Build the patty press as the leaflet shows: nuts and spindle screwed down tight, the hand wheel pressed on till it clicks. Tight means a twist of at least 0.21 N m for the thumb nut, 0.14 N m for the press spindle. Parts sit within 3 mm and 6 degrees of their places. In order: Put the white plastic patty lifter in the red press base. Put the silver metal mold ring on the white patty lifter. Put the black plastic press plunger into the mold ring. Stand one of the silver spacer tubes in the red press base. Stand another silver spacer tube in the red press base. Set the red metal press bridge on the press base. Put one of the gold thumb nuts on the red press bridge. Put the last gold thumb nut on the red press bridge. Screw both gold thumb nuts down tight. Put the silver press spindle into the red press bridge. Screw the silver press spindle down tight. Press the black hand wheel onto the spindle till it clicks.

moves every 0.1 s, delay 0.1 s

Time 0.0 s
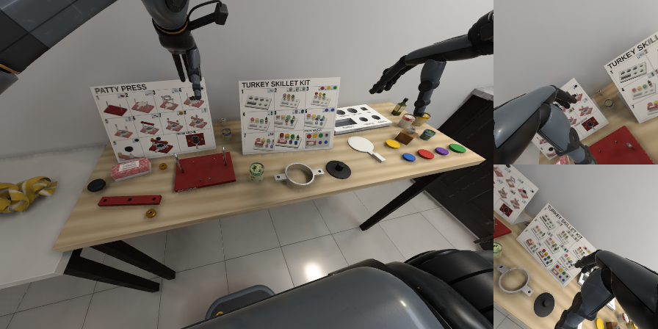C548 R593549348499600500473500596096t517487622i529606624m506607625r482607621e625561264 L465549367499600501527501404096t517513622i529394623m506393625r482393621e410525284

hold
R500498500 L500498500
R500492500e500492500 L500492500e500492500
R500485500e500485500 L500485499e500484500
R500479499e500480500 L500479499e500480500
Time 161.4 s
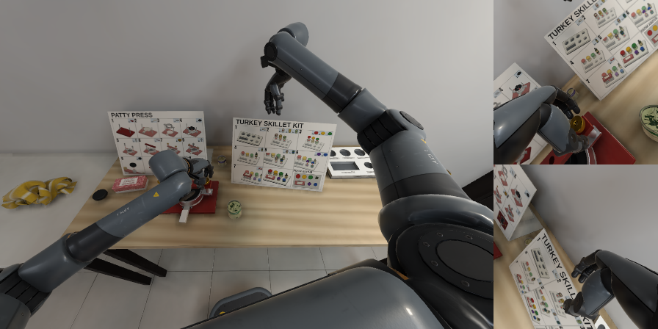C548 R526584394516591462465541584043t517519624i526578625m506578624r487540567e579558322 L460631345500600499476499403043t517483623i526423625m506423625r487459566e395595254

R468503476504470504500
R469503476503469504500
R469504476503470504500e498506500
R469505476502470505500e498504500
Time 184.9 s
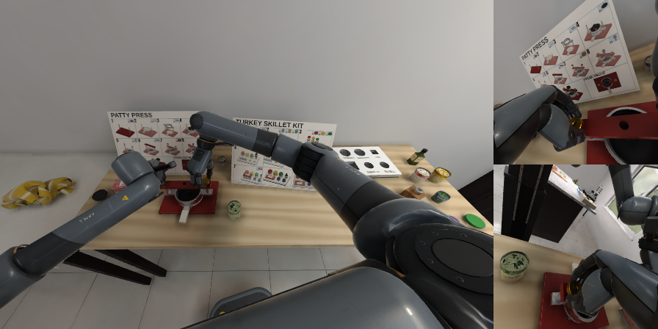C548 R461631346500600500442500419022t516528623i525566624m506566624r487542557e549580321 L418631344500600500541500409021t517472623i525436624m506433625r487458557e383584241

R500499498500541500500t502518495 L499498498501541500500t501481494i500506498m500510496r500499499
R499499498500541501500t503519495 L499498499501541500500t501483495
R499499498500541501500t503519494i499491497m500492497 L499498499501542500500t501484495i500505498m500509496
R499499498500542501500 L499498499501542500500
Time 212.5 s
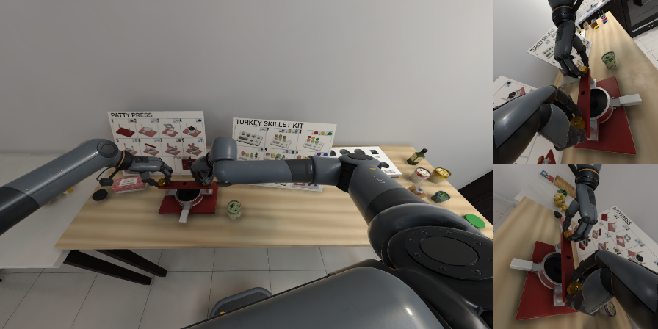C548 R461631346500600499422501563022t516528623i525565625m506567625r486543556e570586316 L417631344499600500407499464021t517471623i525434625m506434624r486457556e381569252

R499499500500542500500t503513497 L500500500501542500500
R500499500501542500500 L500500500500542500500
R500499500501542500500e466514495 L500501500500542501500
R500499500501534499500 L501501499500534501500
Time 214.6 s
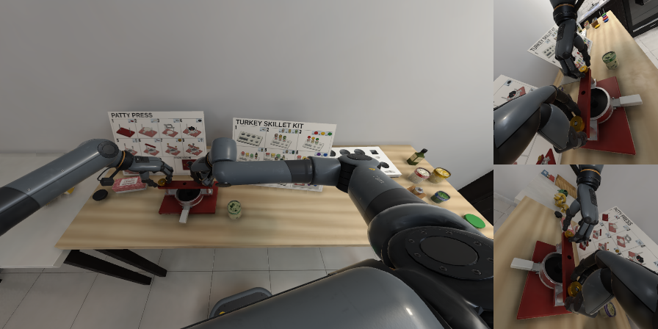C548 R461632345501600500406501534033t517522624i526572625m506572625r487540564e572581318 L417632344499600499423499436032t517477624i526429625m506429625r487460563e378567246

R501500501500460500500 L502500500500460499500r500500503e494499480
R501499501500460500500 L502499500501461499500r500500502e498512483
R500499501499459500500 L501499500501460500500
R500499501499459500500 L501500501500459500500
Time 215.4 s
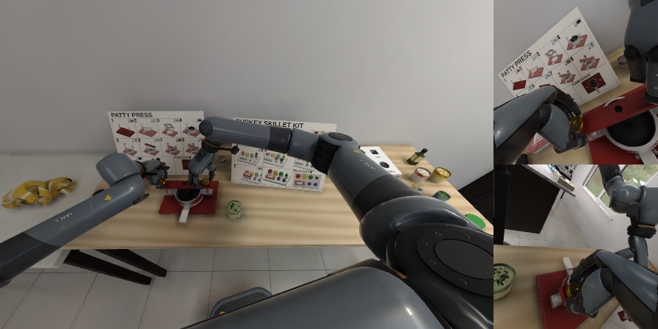C548 R461631346500600501437500422033t517522624i526572625m506572625r487541566e550572325 L418631344501600499536499407032t517478624i526429625m506429625r487460567e381580242

R500499500499481500500 L500500500500481501500
L500500500
L501500500500499501500
hold
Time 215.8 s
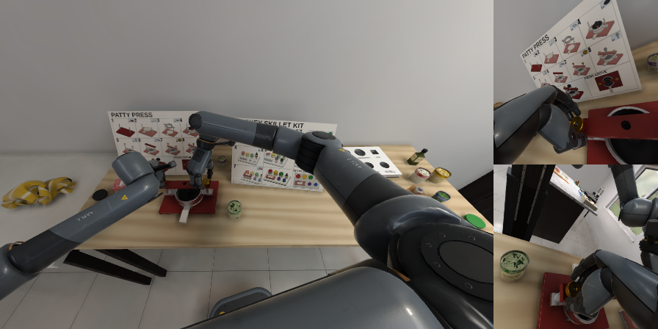C548 R461631346499600500451499413033t517522624i526572625m506572625r487541566e545572324 L418631345500600500551500414032t517478624i526429625m506429625r487460567e384583244

hold
L499500500
hold
R500501500
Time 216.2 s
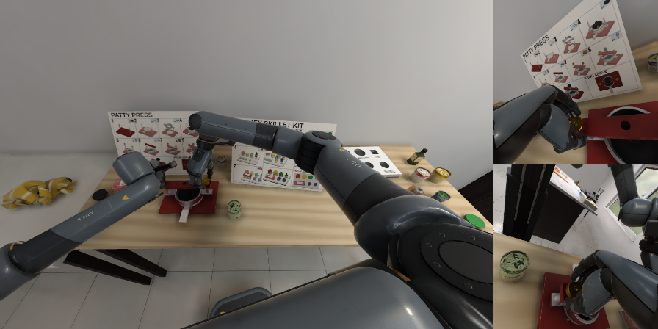C548 R461631346500600500451500413033t517522624i526572625m506572625r487541566e545572324 L418631345500600500551500414032t517478624i526429625m506429625r487460567e384584244

L500499499
hold
hold
Rt500502500i500497500m500498500 Lt500498500i500502500m500502500
Rt500505500i499493500m500495500 Lt500495500i500505500m500505500
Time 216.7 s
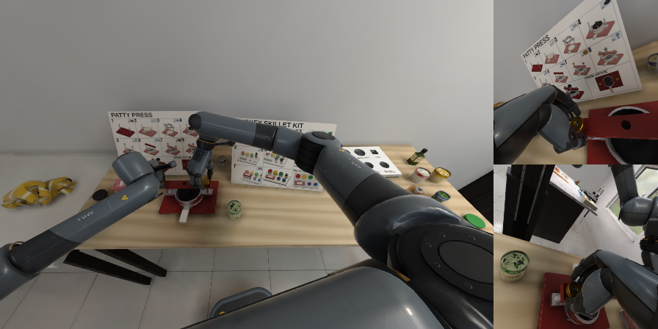C548 R461631346500600500451500413032t517523624i526571625m506571625r487541566e545572324 L418631344500600500551500414032t517478624i526429625m506429625r487460567e384583244

Rm500495500 Lt500495500m500505500
R501500500t501500500m500495500 Lt500495500i500505500m500505500
Rt501505499i500497499m500498499 Lt500495499i500502499m500502499
Rt502515496i499492497m500495497r500500498 Lt501484495i499507498m500507497r500500498
Rt502524493i499489496m500492496r500500497 L500500500t502474491i499512496m500511495r500500497
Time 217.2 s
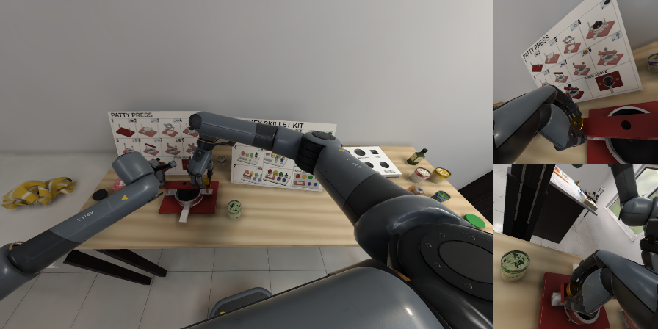C548 R461632346500600500451500413023t517526623i525565625m506566624r487541566e545572324 L418631344500600500551500414023t517473624i525433624m506434624r487460566e384583244

Rt502522493 Lt502476492
Rt502522493i499488497m500491497r500500497 Li499512496m500511496r500500497
Rr500500497 Li499512497r500500497
R499499499500509500500t502514497i499492498m500495499 L500499500500510500500t502478493i499511497m500510497
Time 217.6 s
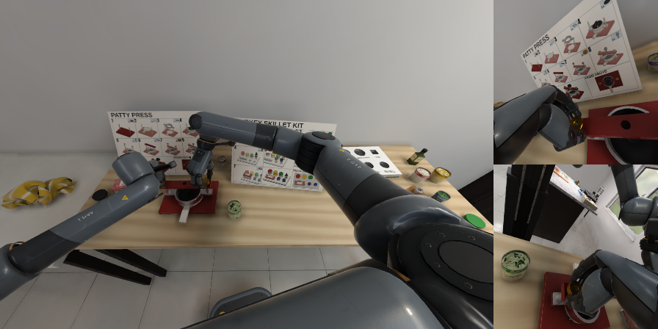C548 R461632346500600500451500413021t516527623i525565625m506565624r487541562e545572324 L418631344500600500551500414021t517472623i525434624m506435624r487460563e384583244

R499499499500526500500t502513497r500500497 L500499500501526500500t502479494m500509497r500500497e489483487
R499499499501537500500t502512497i499493498m500496499 L500499499501538500500t503480494i499509498m500508497
R500500499500541500500t501512497i500494498r500501497e541500498 L501499499501542500500t503482495i499508498m500507497r500499497
R500500500500542501500 L501499499501542500500t502484495
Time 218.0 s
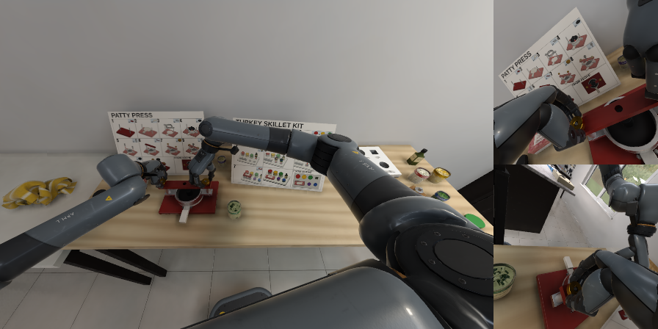C548 R461632346501600501420501440022t516526623i525564625m506565624r487541559e554573324 L417632344500600499512500401021t517472623i525434625m506435624r487460559e380578240

R500500500500542500500t501513497i499493498r500501498 L501499500501541500500t502486496i499508498m500507498r500499498
R500500500500541500500r500501499 L500499500500540500500r500499498
R500500500500540501500t502514496r500501499 L500499500500540500500i499507498
R499500500500540502500 L499499500501540500500r500499499
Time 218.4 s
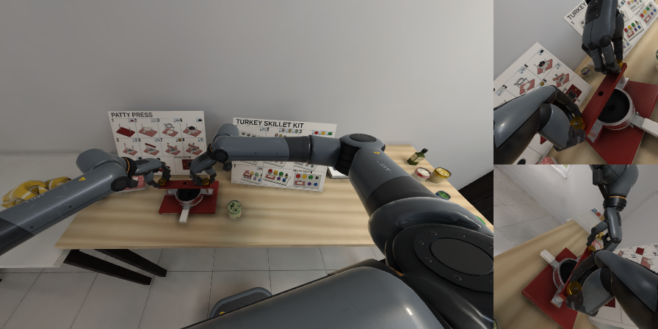C548 R461631346501600501400501498022t516527623i525565625m506565624r487542557e569572323 L417631344500600499452499412021t517472623i525434625m506434625r487458557e377567240

R499500500500540501500 L500499499501540500500t501486496m500506497
R499499500500541500500 L500499499500541500500
R499499500500542500500t503514497i499492498m500494498 L500500499500542500500
R499499500500542500500 L500500499500542501500t501485496i499508498m500507498
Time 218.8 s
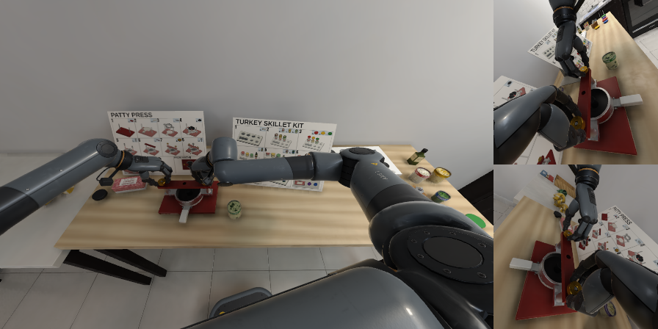C548 R461631346500600500422500562022t516527623i525565625m506565624r486543557e570583318 L417631344500600500407500464021t517472623i525434625m506434624r486457556e381569252

R500499501500542500500 L500500499500542501500t502484496i499509498
R500500501500542500500 L500500499500542501500t502483495m500508497
R499500501500542500500 L500501499500542501500
R500499500500534499500t502513497i499493498m500496498e469510496 L500501499500534501500t502484496m500507497e522496529
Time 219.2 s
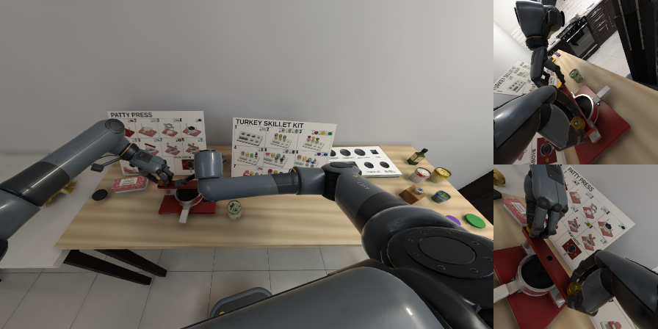C548 R461632346499600499474500597022t516526624i525564625m506565624r486543557e559592315 L417631344501600501403500526021t517472623i525434625m506435624r486457556e391571268

R500499500501518499500i500494498 L500501499499517501500
Rt502512497m500497499 Lt501485496i499507498m500506498
Rt503512497
Rt503510498i500495499 Lt501486496
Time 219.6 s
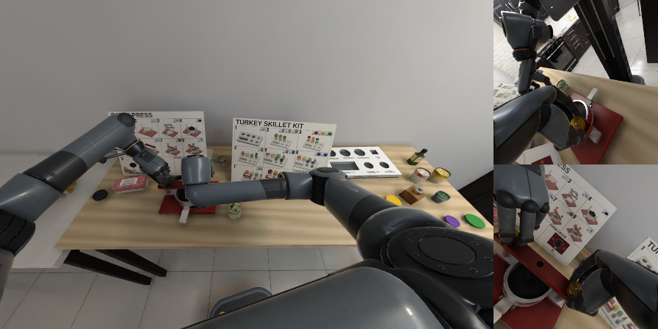C548 R461632346499600501489499599022t516527623i525565625m506566624r486543557e555593314 L417631344500600500408500540021t517472623i525434625m506435624r486457556e394570272

Rt503509498m500497499
Rt502508498i500496499m500498499 Lt501489497i500505498m500505498
Rt500503500i500498500m500499500 Lt501496499i500502499m500502499
Rt499500500i500500499m500501500 Lt501500500i500499500m500499500
Rt500499500i500501500 Lt500501500i500499500
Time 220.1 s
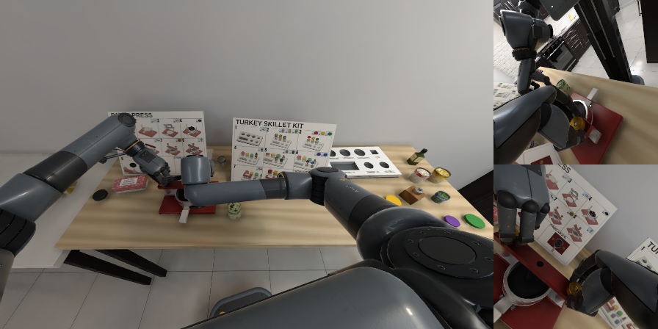C548 R461632346500600500489499599023t516525624i525565625m506566624r486543557e554593314 L417631344500600500408500540023t517474623i525434624m506434624r486457556e394570272

R500500499499498499500t500499500i500502500m500502500 L500500499500498500500t500501500i500498500m500498500
R500500499499484499500t500498500i500503500m500503500 L500500499500484500500t500502500i500497500m500497500
R500500499500468500500t500496500i500504500m500505500 L500499499500468500500t500503500i500496500m500496500
R502500498500460500500m500503500e534484506 L500498499500460500500t500503500
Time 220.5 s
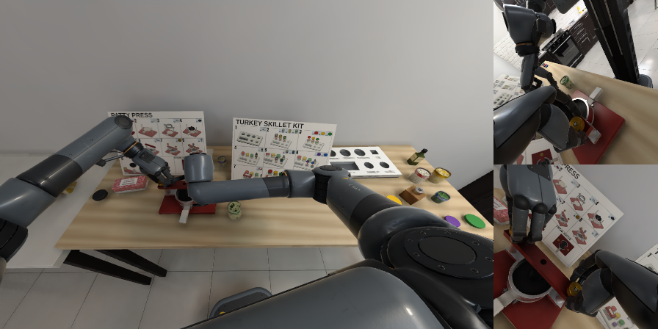C548 R460632346500600500473500596028t516523624i525568625m506569624r486543557e557592315 L417632344499600499403500524028t517476624i526431624m506431624r486457556e392571269

R502500498500459500500t500499500i500503500r500500501 L500498499500459499500r500501503e476495464
R501500499500458500500t501500500r500499505 L501498500500459499500t500501500m500499500r500502506
R501500500500458501500t501501500r500497506 L501499501500458499500r500502508
R501500501499459501500r500498507 L500499501501458499500r500501506
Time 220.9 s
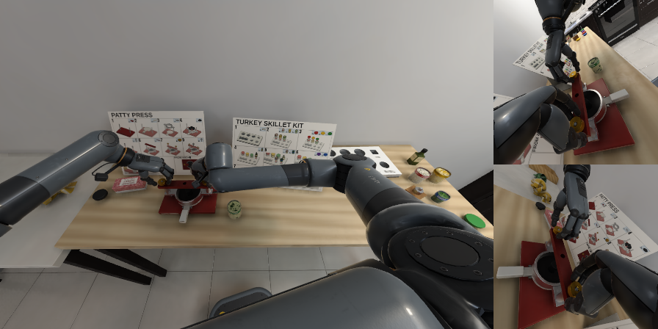C548 R461632346501600501417500555033t516521624i526571625m506571624r487541561e571582318 L417631344499600499410499456033t517478624i526429624m506429625r487459562e380568251

R501500501499459500500r500499505 L500499500501459499500r500500504
R501500500500459500500 L501499500500460499500
R501500501500460500500r500500502 L502500500500460499500r500500502e496507480
R502500501499460500500 L502499501501460499500
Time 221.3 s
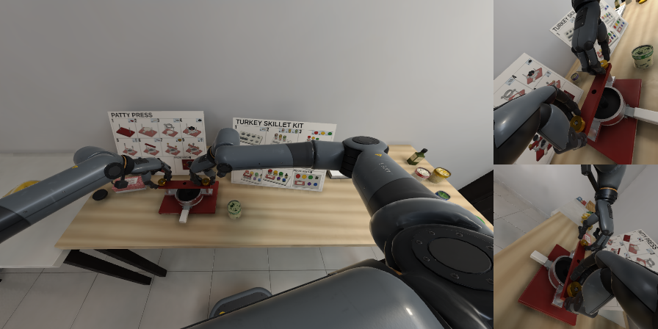C548 R461631346501600501400501497033t517522624i526571625m506571624r487540566e569571323 L417631344500600498453498412033t517478624i526429624m506429625r487459566e377567241

R501500501499459500500 L501499501501459499500
R500500500499458500500 L501499502500459500500
R500500500499458500500 L501500502500458500500
R500500500499458500500 L500500502500458500500
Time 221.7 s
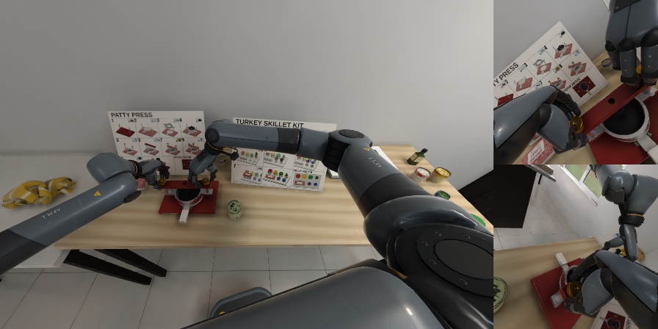C548 R461631346500600501416500446033t517522624i526571625m506571624r487540566e561570325 L418631344501600499505499400033t517478624i526429624m506429625r487460567e378573239

R500500500500459500500 L500500502500459500500
R500499500500472499500 L500500501500472501500
R500499500 L500499500
L500499500500498501500
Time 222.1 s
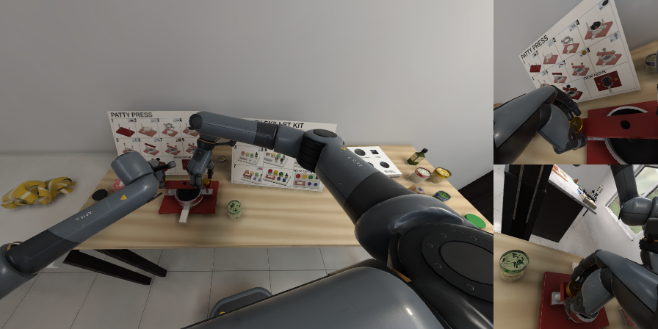C548 R461631346500600500451500413033t517522624i526571625m506571624r487540566e546570325 L418631345501600500551499414033t517478624i526429624m506429625r487460567e384583244

R500500499500500500500
hold
R500500500
hold
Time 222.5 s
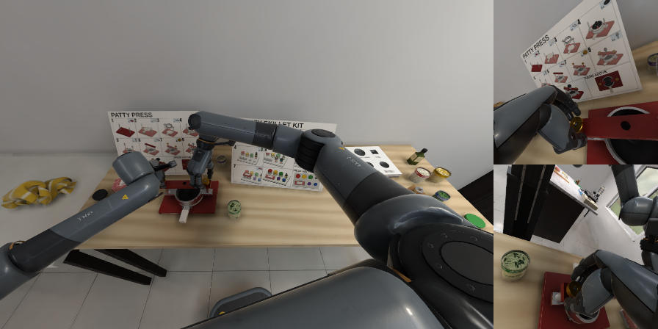C548 R461631346500600500451500413033t517522624i526571625m506571624r487540566e544570325 L418631345500600500551500414033t517478624i526429624m506429625r487460567e384583245

hold
L501499500
hold
hold
hold
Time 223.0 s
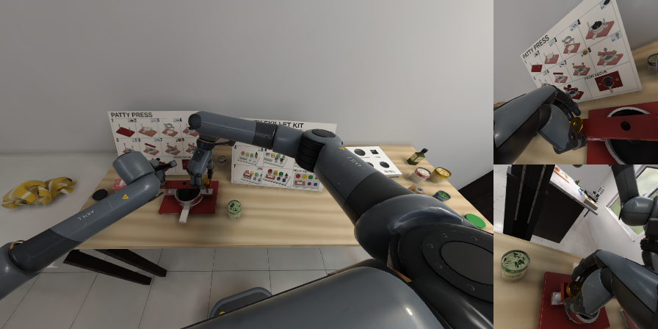C548 R461631346500600500451500413033t517522624i526571625m506571624r487540566e544570325 L418631345500600500551500414033t517478624i526429624m506429625r487460567e384583245

Rt500506500i500495500m500496500 Lt500495500i500503500m500504500
Rm500495500 Li500504500m500505500
Rt500506500i499495500m500495500 Lt500495500m500505500
Rt500503499i500499499m500499499 Lt500501500i500504500m500504500
Rt501512496i500494498m500496498r500500498 Lt500499500i500499500m500501500
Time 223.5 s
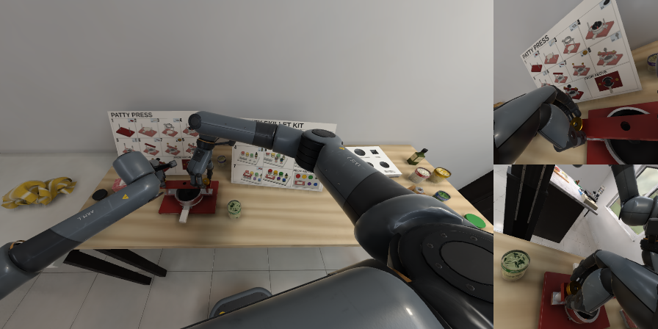C548 R461631346500600500451500413025t516526624i525567625m506567624r487540566e544570325 L418631345500600500551500414026t517476624i525433624m506433625r487460567e384583245

Rt502521493i499490497m500492496r500500497 Lt501487497i500504499m500506498r500500499
Rt503524492i499488497m500490496 Lt503475492i499509497m500511495r500500497
Rt503526491i499487496m500489496r500500497 L500500499t503469489i499513496m500514494
Rt504526491i499487496r500500497 Lt503472490i499511497m500513494r500500497
Rt504525491 Lt502479494i499508498m500511496r500500497
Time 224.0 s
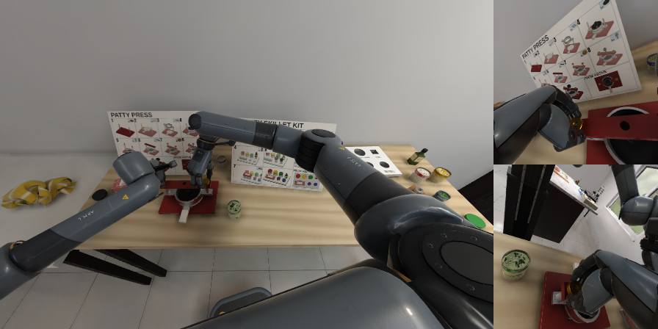C548 R461632346500600500451500413021t516528623i525566624m506566623r487540563e544570325 L418631345500600500551500414021t517472623i525435624m506434624r487460564e384583245

R500499499500509500500t504524492i499488497r500500497e511498501 L499499500500509500500t502483495i500506499m500509497r500500497
R500499499500526500500t504523493i499489497m500491497 L499499499500526500500t501484496i500505499r500500497
R500500498500538500500t503521493r500501497 L500499499501538500500m500508497r500500497
R500500498500541500500t503520494i499490497m500492497 L500499499501541500500
